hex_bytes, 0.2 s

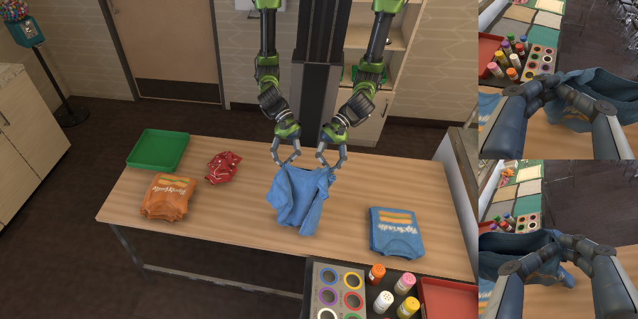R 104 806 729, -16 58 -80, -96 9 26, 0, tips 0 -7 141, 12 8 144, -12 9 144. L 252 805 696, -19 58 -79, -98 -8 17, 0, tips 0 5 141, 12 -6 144, -12 -6 144. Base. Camera 1190, -4 73 68, 100 6 0

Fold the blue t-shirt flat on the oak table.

6FC8307D17EB7D97EDFFF8008008008008008008008008007037F07C48007D77F9FFF800800800800800800800800800800800800
